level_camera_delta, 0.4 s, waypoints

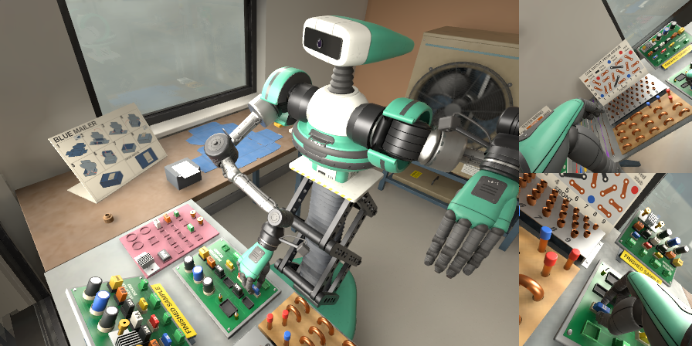R -9 753 502, -1 100 -2, -74 -2 -68, 2, tips 15 35 125, 16 61 125, 6 44 69, -10 41 61, -21 40 55. L 328 390 349, 0 100 1, 73 0 69, 96, tips 15 12 123, 21 -106 124, 4 -106 125, -13 -107 122, -28 -104 102. Base. Camera 783, 0 57 82, 100 0 0

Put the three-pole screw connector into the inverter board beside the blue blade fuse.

R470472532500500499508t500493500i499503500m500499504r500500503l500499503 L500500500499500499500 B500500500
